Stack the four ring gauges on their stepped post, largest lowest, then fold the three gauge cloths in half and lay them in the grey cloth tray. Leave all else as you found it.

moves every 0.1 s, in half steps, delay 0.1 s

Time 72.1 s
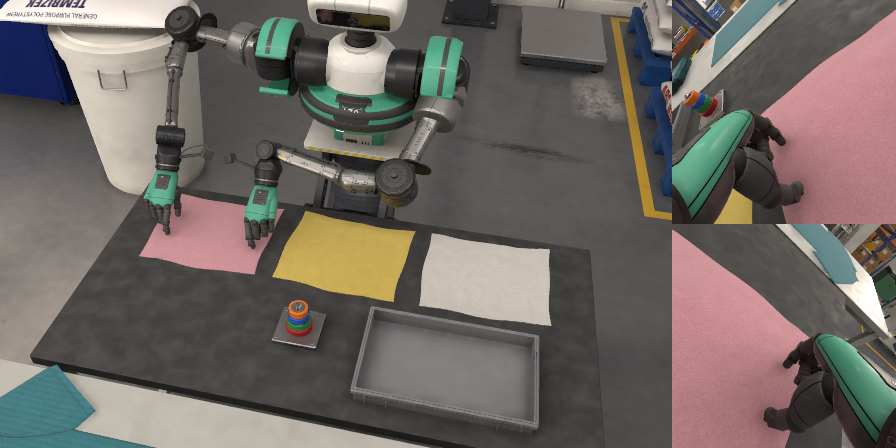C542 R395793579500600500479500402038t514510624i514583625m506544573r490540566l479539559e402709678 L453794566499600500521500598035t515488624i515420625m506456572r490460564l479461558e538745558

Rt502519497i502483497m500500497r500500497 Lt501486498i502516497m500500497r500500497l501499498
Rt502519497i501489498m500500497r500500497l501500497 Lt500490498i501515497m500500497r500500497l500500498
Rt502519497i500493499m500500497r500500497 Lt501491499i501510498m500500497r500500497l500500498
Rt502517496i500494498m500500497r500500497l500500498 Lt500492498i500507498m500500497l500500498
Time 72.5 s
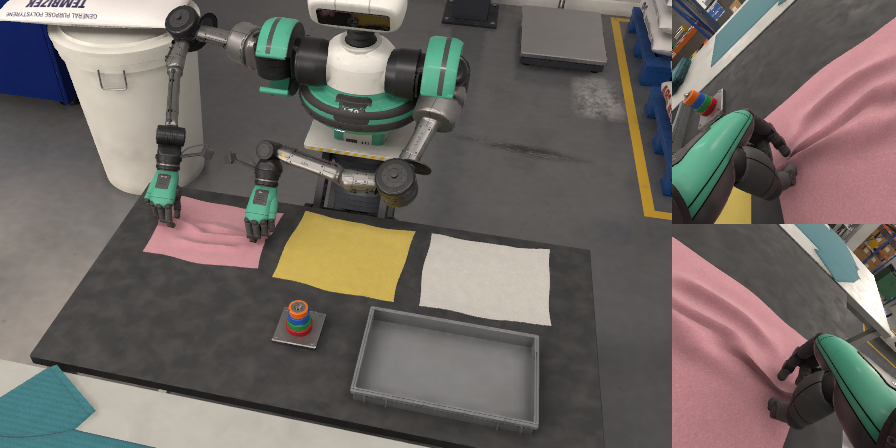C542 R395794580500600501479501402011t515525623i517558622m506544569r490540561l479539555e402709678 L453795566499600500521500598001t516466621i517442622m506456568r490460560l479460554e538745558

Rt501515496i500494498m500500497r500501497l500501498 Lt500492498i500507498m500500497r500499498l500499498
Rt501511498i501494499m500500497 Lt500492498m500500497
Rt501510498r500501498l500501499 Lt500492498i501508498m500499498r500499498l500499499
Rt501512497i501494498m500501498l500501499 Lt500491498r500499499l500499499
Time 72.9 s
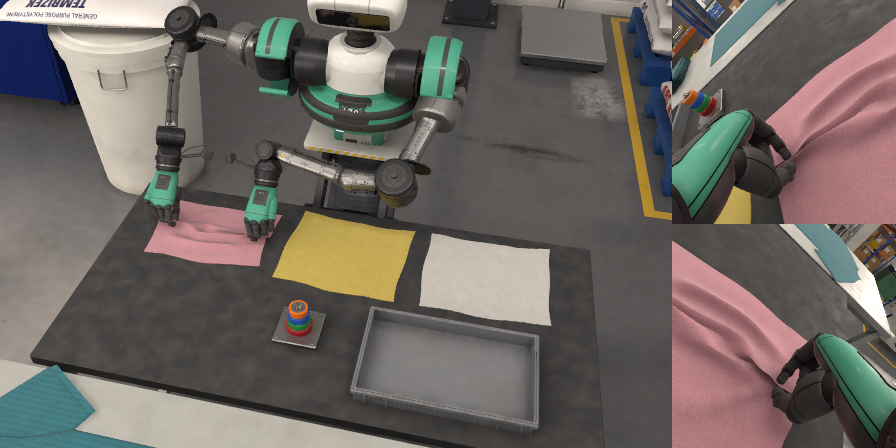C542 R395794579500600501479501402000t516535622i517553621m506544565r490541558l479540553e402709678 L453795566499600500521500598000t516462621i517445622m506456564r490460558l478459552e538745558

Rt501513497i500493498r499501499 Lt501490497i502509497
Rt501513496i500492497m500501499l500501499 Li502510497r499499499
Rr500501499 Lt501490497r499499499
Rt502514495i502491497r500501499l500501499 Lt500489497r500498499
R496504499t501513496i501493498r500502499 L499502498t500490497i501509497
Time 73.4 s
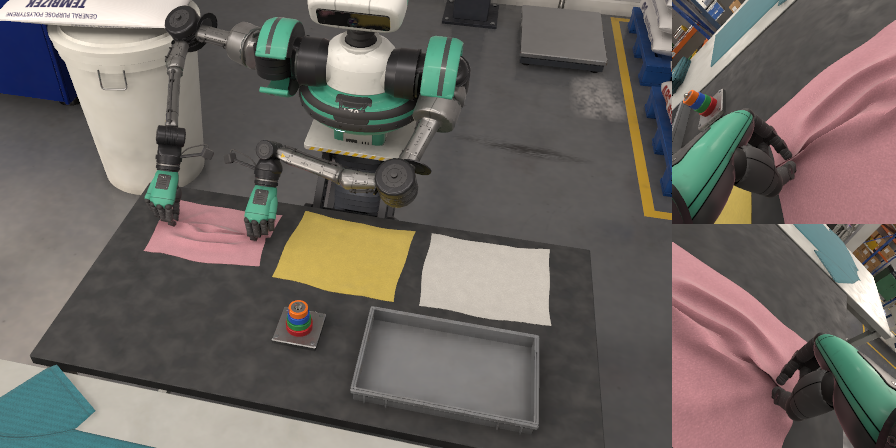C542 R395794579500600501479501402000t515536623i517552622m506545562r490542556l478541551e402709678 L453795566499600500521500598000t516462622i517446623m506455563r490458556l478458551e538745558

R496492499t501510497i501496499 L499492498t500493498i500506498
R498478499t501508498i500497499 L501476498t500494499i500505499
R499458498t501504499i500498500 L501454498t500496499i500504499
R502444499i500498500 L500438500t500497499i500503499
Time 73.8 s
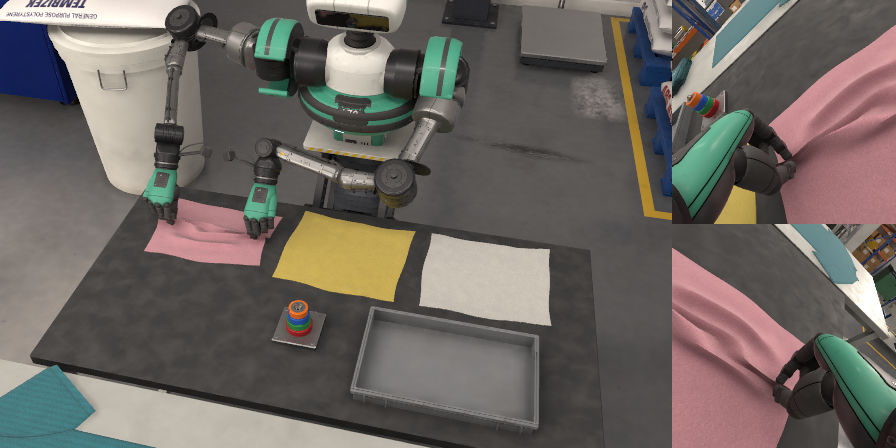C542 R395791579500600501479501402000t515538622i517553623m506545562r490543556l478542551e402708679 L453791565500600500521500598000t516462623i517446624m506455563r490457556l478458551e538745558

R501444502t501503500i500498500 L501440502t500497499i500503499
R501456502i500499500m500500501r500500501l500500501 L501452502i500502500
R498476501r500499501 L500472500t500498500m500500501r499500501l500500501
R499492498i500498499m500500502
